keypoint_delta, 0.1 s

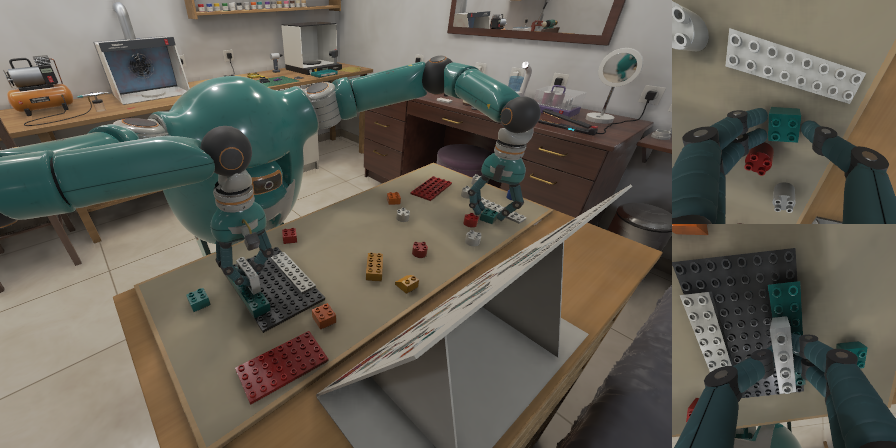R -170 424 471, -2 100 -3, -84 -4 -54, 0, tips 0 -7 145, 12 5 146, -12 6 146. L 369 450 715, -2 100 2, 77 3 -64, 34, tips 0 26 145, 12 -24 146, -12 -25 146. Base. Camera 1334, -1 56 83, 100 2 0

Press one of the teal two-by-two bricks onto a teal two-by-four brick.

R500508500t500525484i500479488m500481490 L500500500494501504505501495t500496500i500504500m500504500 B500500500
